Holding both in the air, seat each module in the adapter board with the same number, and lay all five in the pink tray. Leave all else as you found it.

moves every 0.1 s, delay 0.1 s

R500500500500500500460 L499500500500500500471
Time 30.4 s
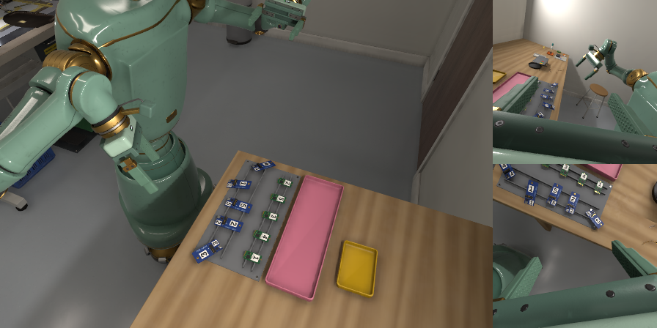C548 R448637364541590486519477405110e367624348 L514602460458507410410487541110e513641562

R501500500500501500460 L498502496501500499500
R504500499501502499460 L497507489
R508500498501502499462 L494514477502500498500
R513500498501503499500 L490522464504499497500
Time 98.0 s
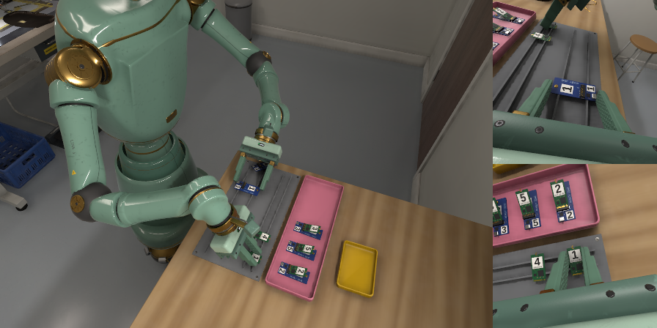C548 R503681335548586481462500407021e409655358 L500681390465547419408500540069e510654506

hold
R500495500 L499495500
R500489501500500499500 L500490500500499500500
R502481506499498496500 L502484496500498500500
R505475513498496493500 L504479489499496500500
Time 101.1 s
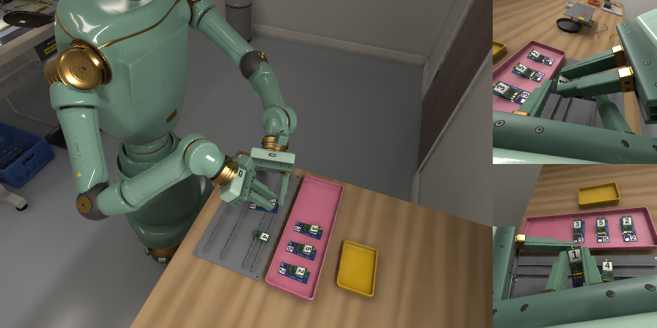C548 R514663362576562483478499402021e408662364 L510666365480546414402500522069e505642483

R494502501501501500500
R494502501
R494503502
R494503502
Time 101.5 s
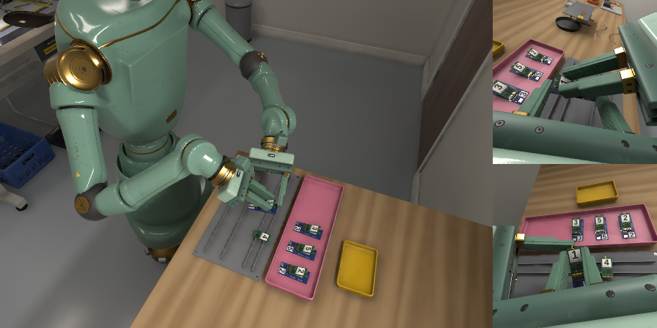C548 R513663362577561482477500403021e406662364 L509667365480547414403499522069e505642483

R493503502
hold
R495503502501501502500
hold
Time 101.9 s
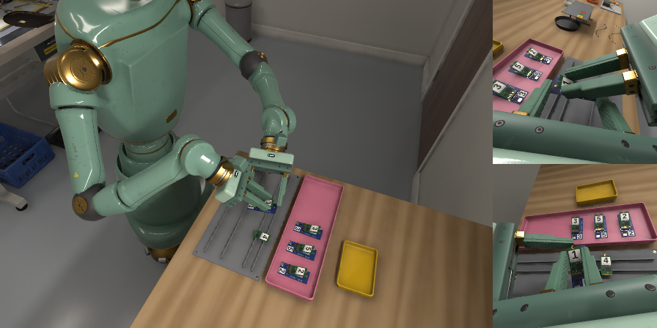C548 R512664362577561482477500403021e405662364 L509667365480547414403499523069e505642483

hold
R498501501500499501500
R501500501
R502499500500499502500
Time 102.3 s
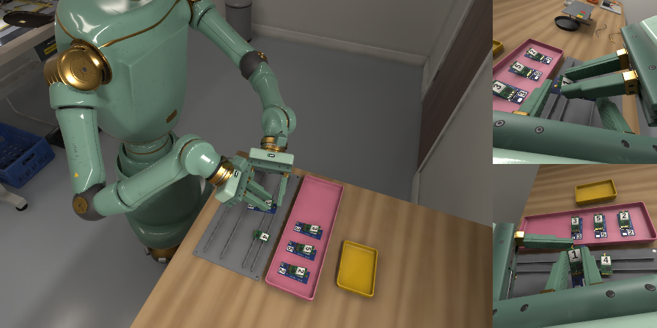C548 R512664362577561482477500403021e406662364 L509667365480547414403499522069e505642483

R503498500499498501500
R502498500 L501498500
R501499500
hold
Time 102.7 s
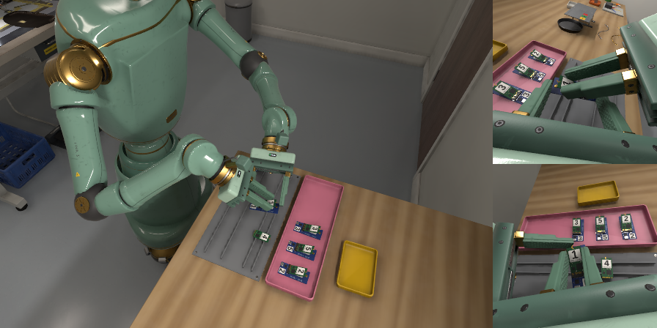C548 R513663362577562483479499402021e407661363 L510666365482546413402500521069e505642483

hold
R500499500 L499499500500501500512
L499499501
hold
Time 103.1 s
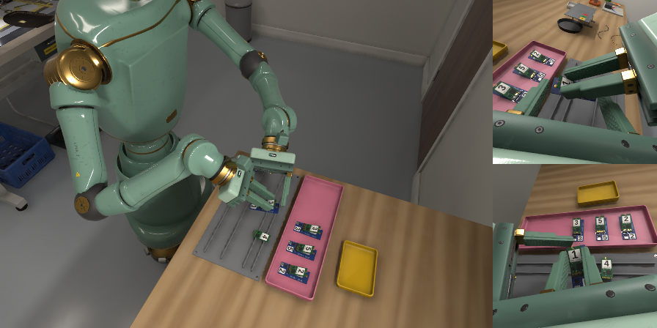C548 R513663362577562483479499402021e407661363 L510666365481546413402500522081e505642483

hold
hold
hold
L500499504
R501499501 L502499510
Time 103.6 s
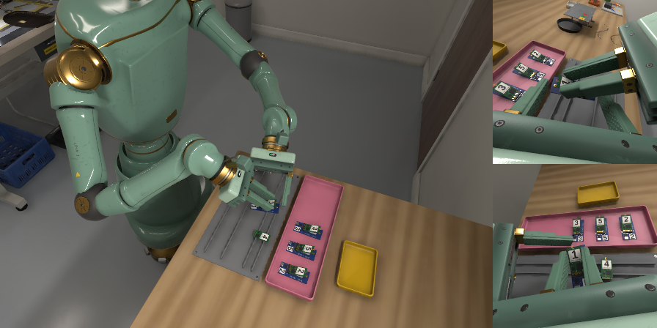C548 R513663362577562483479499402021e407661363 L510666365481546413402500522081e506642483

R507500502500501500500 L504498517
R516501503501503500500e519504510 L507497523
R529502505501505500500e531505516 L513494530
R539504507501506500500e539502519 L518490536
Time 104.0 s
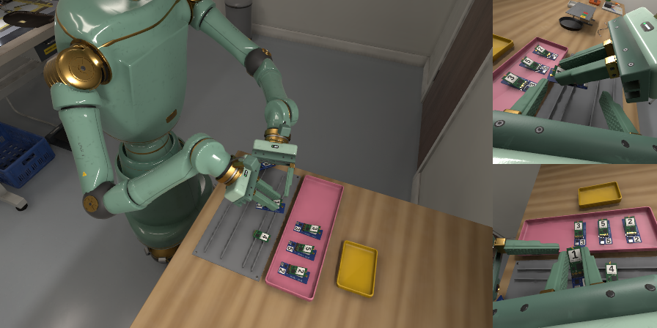C548 R520664363576562481475500403021e415663367 L514665375481546413402500521081e511644493

R543506508501507499500e541500520 L520488539
R543507508500507499500e539498521 L521486538
R543512508500506499500e536496522 L522485538
R539515507501506499500 L521484535
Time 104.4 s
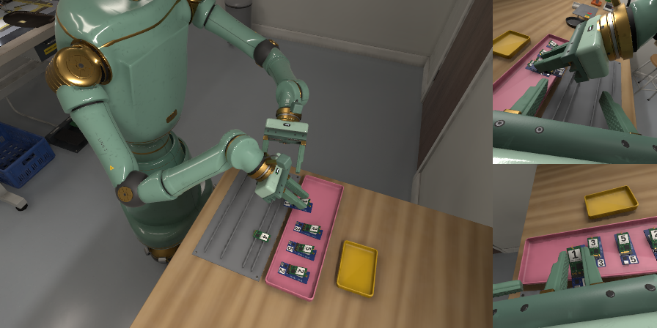C548 R539668366574563475466501406021e432661376 L523660391481546413402500521081e518643509

R526515505501505499500 L516488526
R513513502500504499500 L510492517
R503507500500503499500 L504496508
R500502500 L501497502500500500500
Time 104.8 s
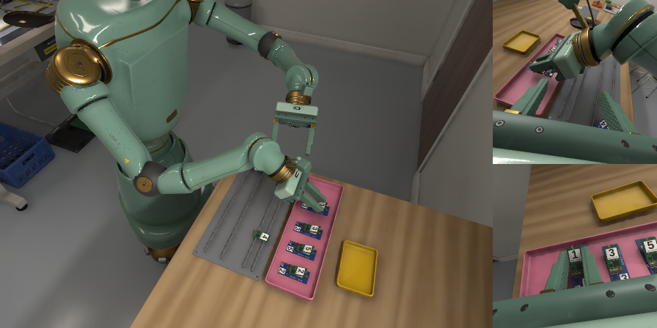C548 R547674367573562470460502408021e438661380 L528656399481546413402500522081e520642516

hold
hold
R500504501
R500509501
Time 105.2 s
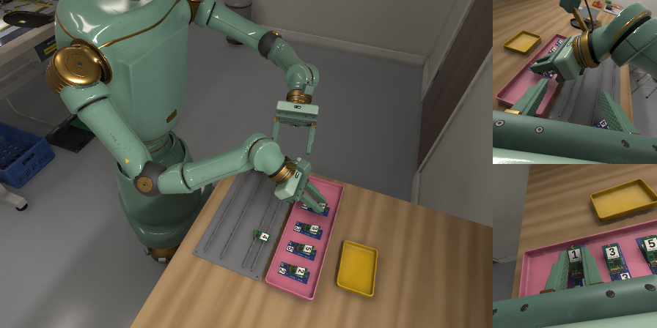C548 R547675368573562470460503408021e438661381 L528656399481546413402500521081e520641515

R500510501500499500500
R499509501
R499506501 L500499501
R499503500500500500512
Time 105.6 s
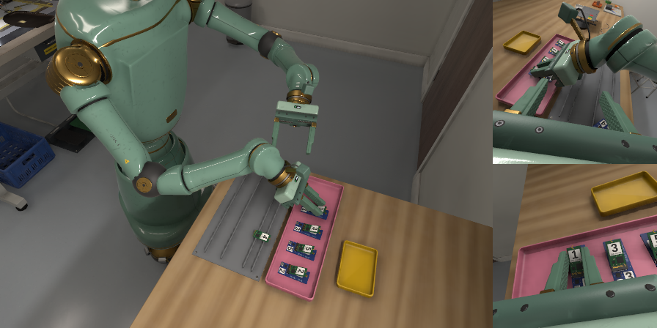C548 R547679368573562471461502408021e437662381 L528656399481546413402500521081e520641515

hold
hold
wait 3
R500495501 L501498499
R499491500500500501500 L504495498
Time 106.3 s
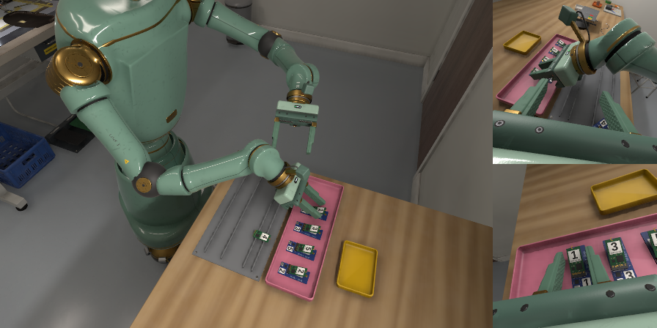C548 R547679368573562471461502408033e437662381 L528656399481546413402500521081e520641515

R495489495499497504500 L509491497
R489489490498494508500 L512489496
R480487489497492512500 L514487495
R472485492496490514508 L514487495
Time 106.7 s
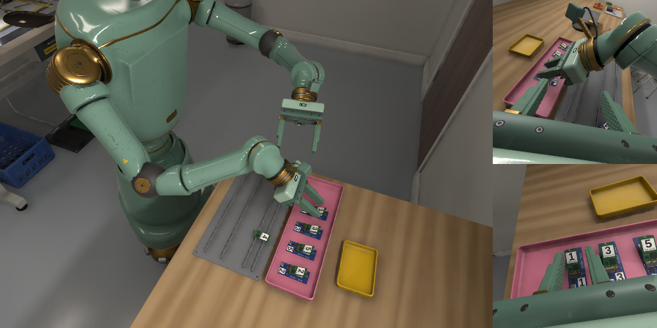C548 R544674365569568474466498406033e436658376 L532652398481546413402500522081e521638512

R467485501496489515500e494494488 L514487495
R466489511496490516500e496497494 L513488495
R466493519496489516500e499498497 L514487496
R468495523496489516500 L514487496
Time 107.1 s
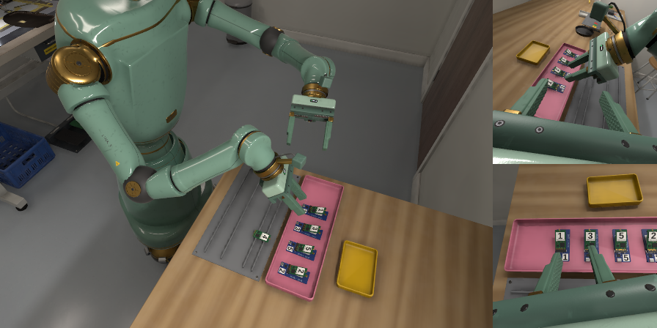C548 R528669368555581480486485402041e434657372 L540647395481546413402500522081e522633508

R470497527496490517500 L514487495
R473499529496490517500 L514488495
R476501532497489516500 L514488495
R478502534497489516500e511487498 L513488496
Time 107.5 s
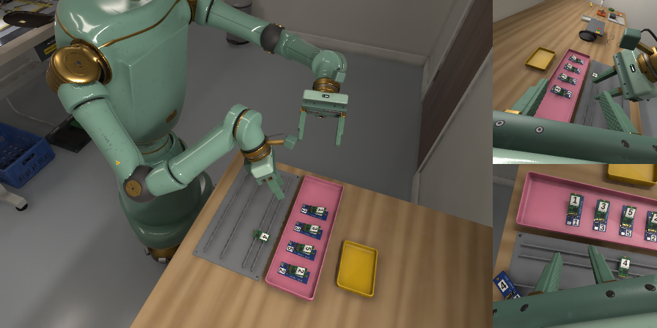C548 R518668378540590481503479402041e436655373 L545642393481546413402500522081e522628502

R481503535496489516500e514475491 L509490497
R484505535496490517500e517466488 L507493498
R487508536496490517500e521463493
R491509535497490516500e525465501
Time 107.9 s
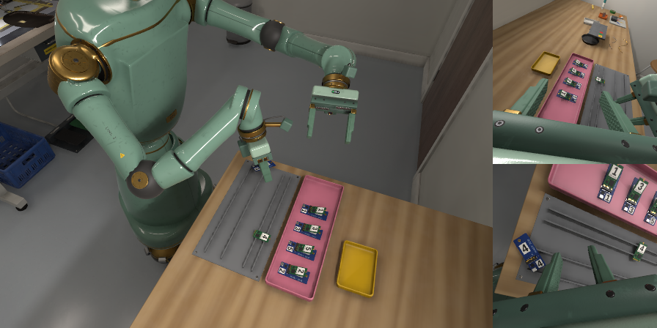C548 R511670393521596480523476406041e443643369 L549638392481546413402500522081e521625499

R497510535497490516500e529469511
R503511532497490516500e530473520
R505509524497491513500e524482522
R504506514498493510500
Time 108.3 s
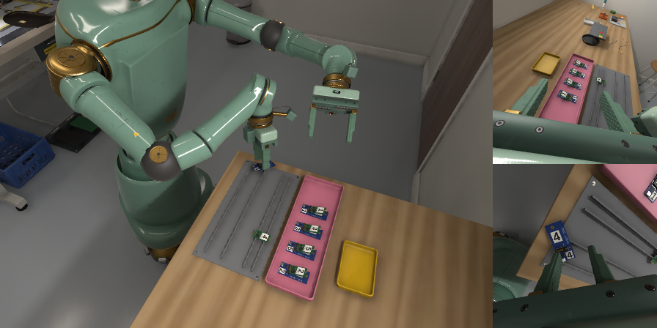C548 R511675407502597477543478412041e455632376 L549638392481546413402500521081e521625499

R501503506
R500500502500499502500
R500499500
hold
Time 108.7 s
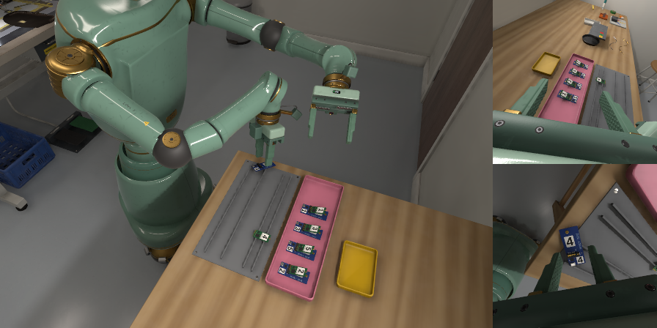C548 R511676409495597475548481414041e457631379 L549639392481546413402500521081e521625499

R500501501
R499505500
R499510499500499499500
R500512499
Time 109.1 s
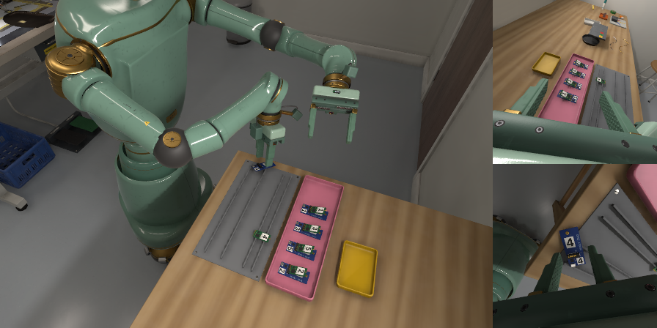C548 R511678409496597476548481415041e456633379 L549639392481546413402500521081e521625499

R500510499
R500507500
R500504500
hold
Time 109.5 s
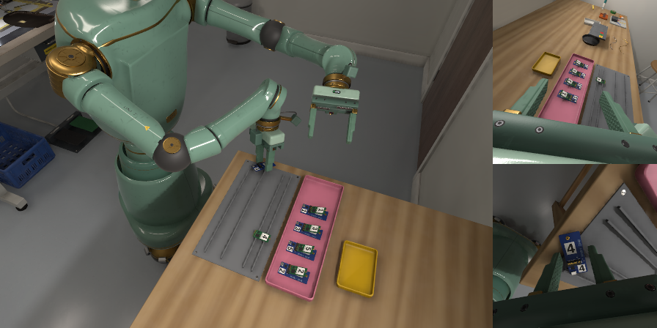C548 R512682409496597476549480415041e455636380 L549639392481546413402500521081e521625499

hold
hold
R499500500499500500497
hold
R500500500500500500497
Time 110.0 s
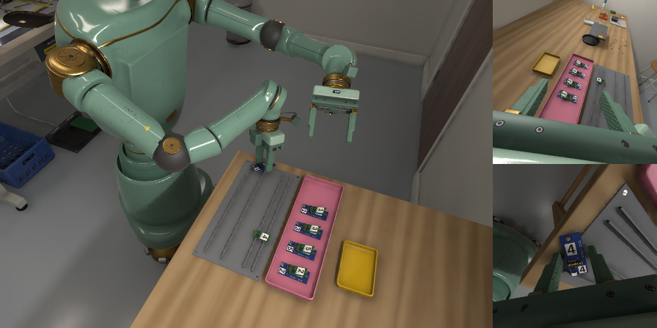C548 R512682409496597475549480415038e456636380 L549638392481546413402500521081e521625499

hold
R500500500500500500497
hold
R499500500500500499497
